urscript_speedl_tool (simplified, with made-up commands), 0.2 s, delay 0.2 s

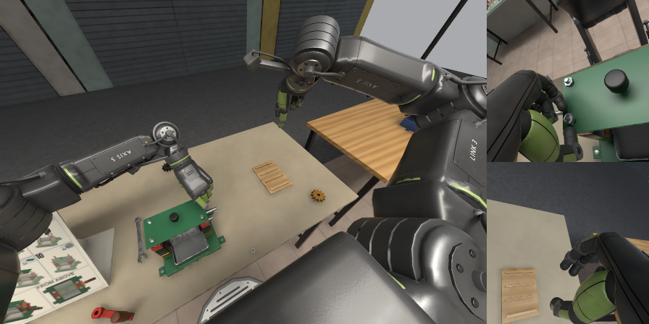R 110 263 421, -1 100 1, 12 0 99, 38, tips 15 21 124, 23 74 125, 6 73 125, -10 40 66, -21 39 59. L -144 462 256, -1 100 0, -73 0 69, 12, tips 17 -28 106, 18 -66 107, 6 -44 74, -10 -40 66, -22 -39 59. Base. Head -28 47. Camera 1419, 0 73 68, 100 0 0

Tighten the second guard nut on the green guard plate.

right: speedl(in_tool([0.001, -0.002, -0.001, 0.00, 0.00, 0.00]), a=5)
right: rq_move(154)
right: set_thumb([0.000, 0.000, 0.000])
right: set_index([0.000, 0.000, 0.000])
right: set_middle([0.000, 0.000, 0.000])
right: set_ring([0.000, 0.000, 0.000])
right: set_little([0.000, 0.000, 0.000])
left: speedl(in_tool([0.000, 0.003, 0.001, 0.04, 0.03, -0.69]), a=5)
left: rq_move(247)
left: set_thumb([0.000, 0.000, 0.000])
left: set_index([0.005, 0.024, 0.000])
left: set_middle([0.000, 0.000, 0.000])
left: set_ring([0.000, 0.000, 0.000])
left: set_little([0.000, 0.000, 0.000])
set_base([0.000, 0.000, 0.00])
set_head([0.00, 0.00])
